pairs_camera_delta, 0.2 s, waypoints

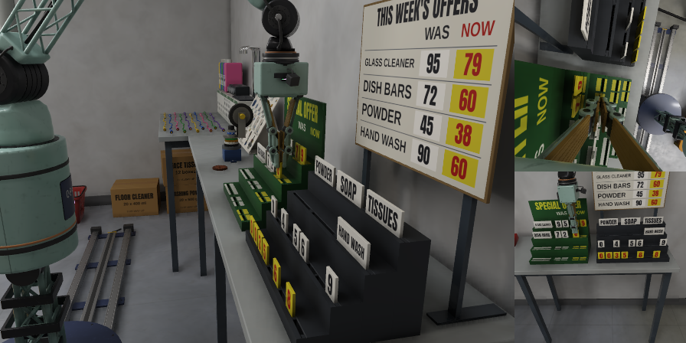R 57 -34 1075, 0 96 26, -98 6 -20, 4. Camera 1245, 0 -96 -26

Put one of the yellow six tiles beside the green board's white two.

position x=+0 y=+3 z=+1 rotation rx=+0.0 ry=+0.0 rz=-0.2 grip=-4
